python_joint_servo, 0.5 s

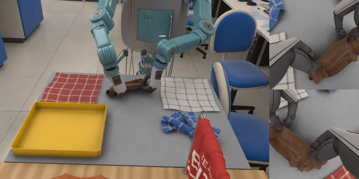R joints 79 11 -62 30 74 -87 -7, 578 -174 31, -64 -5 -77, 68 43 -59, 0, tips 15 38 123, 21 52 125, 4 53 124. L joints 73 1 -69 56 66 -78 73, 535 -62 32, -52 -45 -72, -75 -16 64, 0, tips 16 -38 123, 21 -53 125, 4 -54 124. Torso joints 271. Base. Camera 1530 -127 685, -83 2 -56, -1 100 5
right.servo_j([1.387, 0.192, -1.090, 0.519, 1.295, -1.515, -0.124])
right.gripper.move(0.000)
right.move_thumb(0.015, 0.038, 0.123)
right.move_index(0.021, 0.052, 0.125)
right.move_middle(0.004, 0.053, 0.124)
left.servo_j([1.280, 0.022, -1.209, 0.980, 1.155, -1.359, 1.280])
left.gripper.move(0.000)
left.move_thumb(0.016, -0.038, 0.123)
left.move_index(0.021, -0.053, 0.125)
left.move_middle(0.004, -0.054, 0.124)
torso.move(0.271)
base.move(0.000, 0.000, 0.000)

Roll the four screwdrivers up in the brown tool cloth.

right.servo_j([1.354, 0.250, -1.074, 0.644, 1.290, -1.473, -0.085])
right.move_thumb(0.016, 0.044, 0.121)
right.move_index(0.020, 0.047, 0.123)
right.move_middle(0.004, 0.052, 0.123)
left.servo_j([1.283, 0.029, -1.233, 1.013, 1.106, -1.342, 1.310])
left.move_thumb(0.016, -0.039, 0.123)
left.move_index(0.021, -0.051, 0.124)
left.move_middle(0.004, -0.053, 0.124)
